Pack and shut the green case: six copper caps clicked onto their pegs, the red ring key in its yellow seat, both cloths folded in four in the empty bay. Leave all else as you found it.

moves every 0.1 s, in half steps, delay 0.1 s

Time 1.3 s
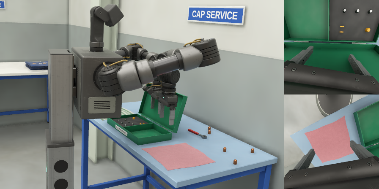C513 R538622633500600500468500595110e568534584 L530639731500600500468500595110e493559776

hold
R500496500 L500496500
R500488500e500488500 L500488500e500488500
R500476500e500476500 L500476500e500476500
R498464499e502464501 L500464500e500464500
R498456499e500456500 L498456499e500456500
R498444499e499448497 L503436499e498444499
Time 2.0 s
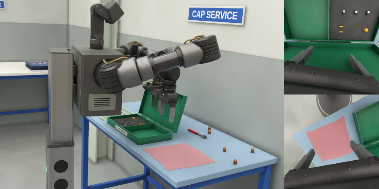C513 R538618633500600500468500595110e568530584 L529636731499600500468500595110e493555776

R499442497e497446496 L503430499e498440499
R499448497e498450499 L504434497e498442499
R499454497e500454500 L503440499e498446499
R498456499e500456500 L503444499e500448500
R498458499e500458500 L503446499e500450500
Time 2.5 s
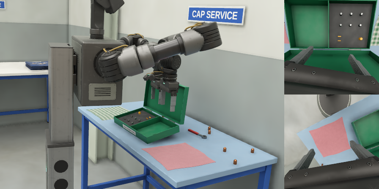C513 R538605633500600500468500595110e567517583 L529623731499600499468500595110e493543776

R498460499e502460501 L501448498e500452500
R497456496e502458501 L501444498e497450501
R497454496e500456500 L501442498e497448501
R497456496e500456500 L501444498e497448501
R498458499e500458500 L499444497e500448500
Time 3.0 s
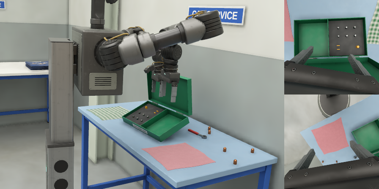C513 R538594633500600500468500595110e567506583 L530612731498600499467501595110e493532776

R496460498e502460501 L498446499e500450500
R497458496e500458500 L501444498e501450498
R498458495e500458500 L501444498e501450498
R497456496e500456500 L499440497e501446498
R496456495e502458501 L499442497e501446498
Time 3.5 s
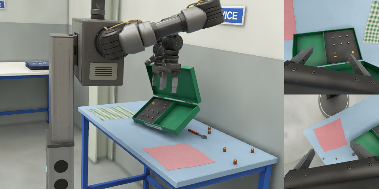C513 R538584634500600500468500595110e567496583 L530602731498600498468502595110e493522777

R496456495e502458501 L499442497e501446498
R496464495e503464504 L498450499e501452498
R497474496e503472504 L498458499e500460500
R496486498 L498472499
hold
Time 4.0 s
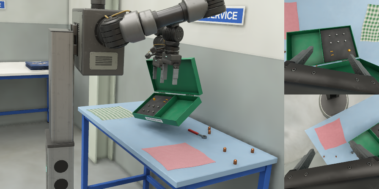C513 R538575633500600500468500595110e568486584 L530593731498600498468501595110e493512776

hold
R497496496
hold
hold
hold
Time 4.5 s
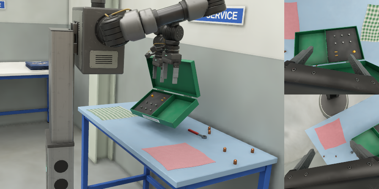C513 R538574634500600500468500595110e568486584 L530593731498600498468501595110e493512777

hold
hold
hold
hold
hold
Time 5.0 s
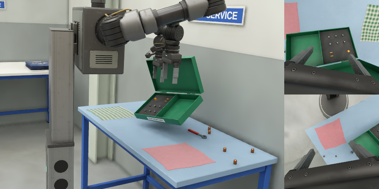C513 R538574634500600500468500595110e568486584 L530593731497600498468501595110e493511776

hold
hold
hold
hold
hold
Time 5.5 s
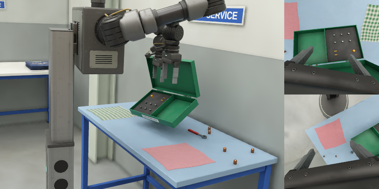C513 R538574634500600500468500595110e568486584 L530593731498600498468501595110e493511776

hold
hold
hold
hold
hold
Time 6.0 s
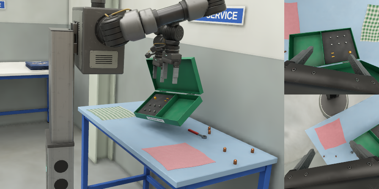C513 R538574634500600500468500595110e568486584 L530593731498600498468501595110e493512776

hold
hold
hold
hold
hold
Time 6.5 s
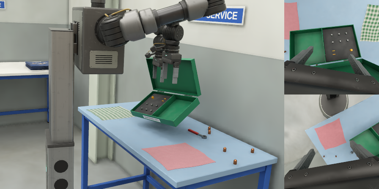C513 R538574634500600500468500595110e568486584 L530593731498600498468501595110e493511776

hold
hold
hold
hold
hold
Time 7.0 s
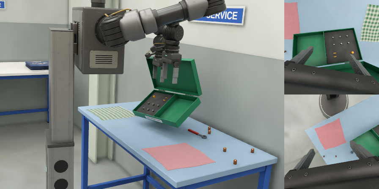C513 R538574634500600500468500595110e568486584 L530593731498600498468501595110e493512777

hold
hold
hold
hold
hold
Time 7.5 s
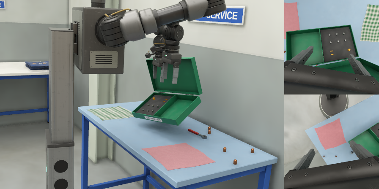C513 R538574633500600500468500595110e568486584 L530593731498600498468501595110e493511776

hold
hold
hold
hold
hold
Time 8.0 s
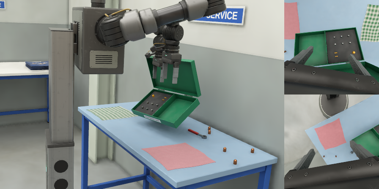C513 R538574634500600500468500595110e568486584 L530593731498600498468501595110e493511777

hold
hold
hold
hold
hold
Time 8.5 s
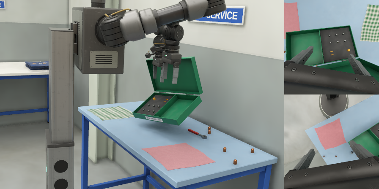C513 R538574634500600500468500595110e568486584 L530593731498600498468501595110e493511776

hold
hold
hold
hold
hold
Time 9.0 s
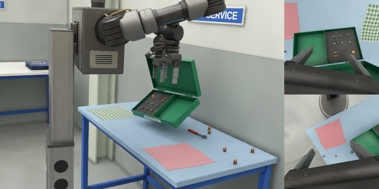C513 R538574634500600500468500595110e568486584 L530593731498600498468501595110e493511776

hold
hold
hold
hold
hold
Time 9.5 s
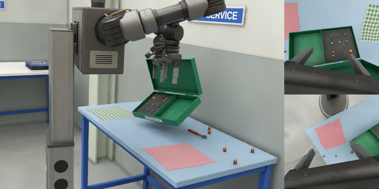C513 R538574634500600500468500595110e568486584 L530593731498600498468501595110e493512776

hold
hold
hold
hold
hold
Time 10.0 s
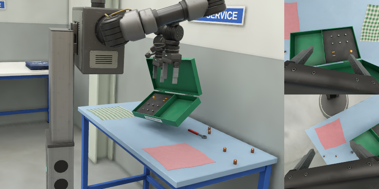C513 R538574634500600500468500595110e568486584 L530593731498600498468501595110e493511776

hold
hold
hold
hold
hold
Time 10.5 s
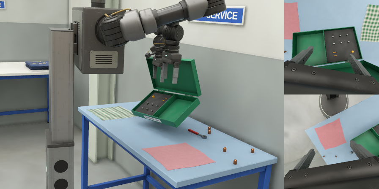C513 R538574634500600500468500595110e568486584 L530593731498600498468501595110e493512777

hold
hold
hold
hold
hold
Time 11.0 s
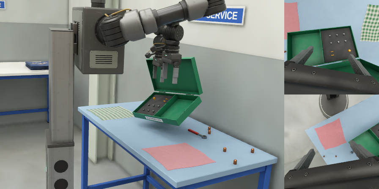C513 R538574634500600500468500595110e568486584 L530593731498600498468501595110e493511776

hold
hold
hold
hold
hold
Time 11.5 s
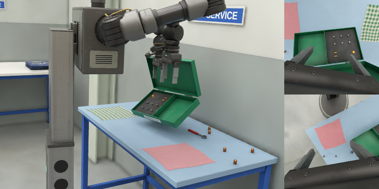C513 R538574634500600500468500595110e568486584 L530593731498600498468501595110e493511776

hold
hold
hold
hold
hold
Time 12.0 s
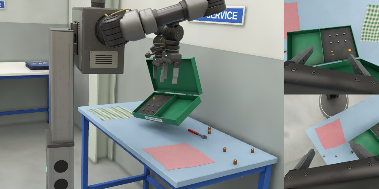C513 R538574634500600500468500595110e568486584 L530593731498600498468501595110e493511776

hold
hold
hold
hold
hold
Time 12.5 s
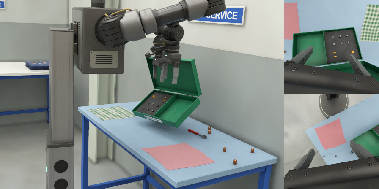C513 R538574634500600500468500595110e568486584 L530593731498600498468501595110e493511776

hold
hold
hold
hold
hold
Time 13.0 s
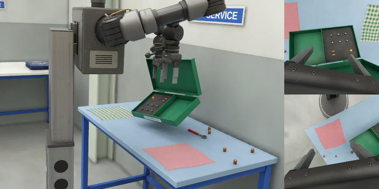C513 R538574634500600500468500595110e568486584 L530593731498600498468501595110e493511776

hold
hold
hold
hold
hold
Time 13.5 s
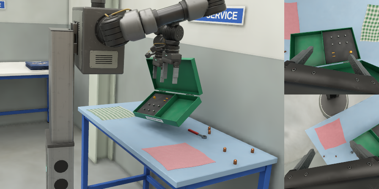C513 R538574634500600500468500595110e568486584 L530593731498600498468501595110e493511776

hold
hold
hold
hold
B494500500
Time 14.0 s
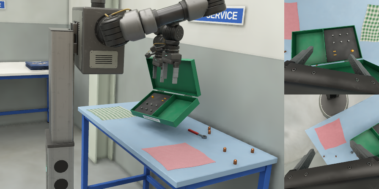C513 R538574634500600500468500595110e568486584 L530593731498600498468501595110e493511776

B482500500
B467500500
B455500499
B446500499
B442500499
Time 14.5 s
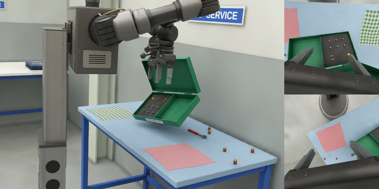C513 R529575630499600499468500595110e555486580 L520593728496600498468501595110e481511772

B442500500
B447500500
B457500500
B469500499
B484500499
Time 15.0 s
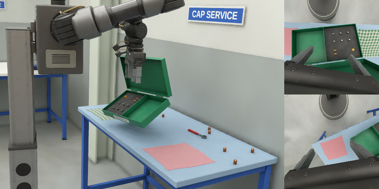C513 R496573619501600500468500595110e528486570 L488591717498600498468501595110e454511763

hold
hold
hold
hold
hold
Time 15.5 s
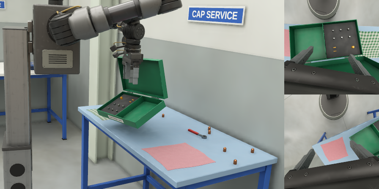C513 R495574618500600500468500595110e524486569 L487593716498600498468501595110e450512762

hold
hold
hold
hold
hold
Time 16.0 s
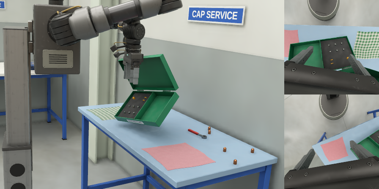C513 R495574618500600500468500595110e524486569 L487593716497600497468501595110e451511761

L496498495500500500500
hold
L501494498
hold
hold
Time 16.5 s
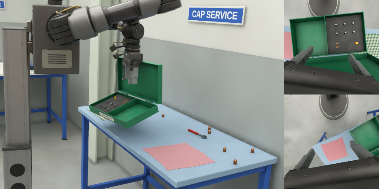C513 R495574618500600500468500595110e524486569 L486594715495600496468502595110e450513761

hold
hold
hold
hold
hold
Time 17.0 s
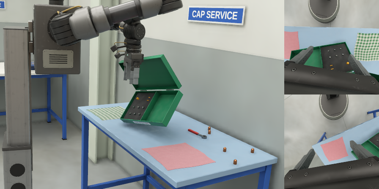C513 R495574619500600500468500595110e524486569 L487594716493600495468503595110e451513761

hold
hold
hold
L502484501
hold
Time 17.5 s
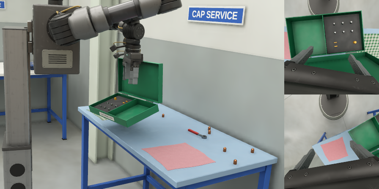C513 R495574618500600500468500595110e524486569 L486594715494600496468502595110e451513761

hold
hold
hold
hold
hold
